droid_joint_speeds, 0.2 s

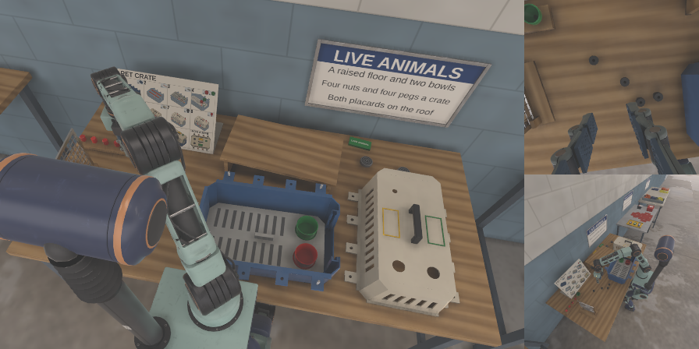R joints -43 28 -1 83 0 69 35, 429 361 297, 1 -1 -100, 12 -99 1, 43. Torso joints 314. Base. Camera -222 -119 1192, 58 6 -81, 17 -98 5

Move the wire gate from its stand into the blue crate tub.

[-0.24, 0.47, 0.06, -0.92, -0.04, 0.44, 0.30, 0.69, 0.000, 0.000, 0.000, 0.00]
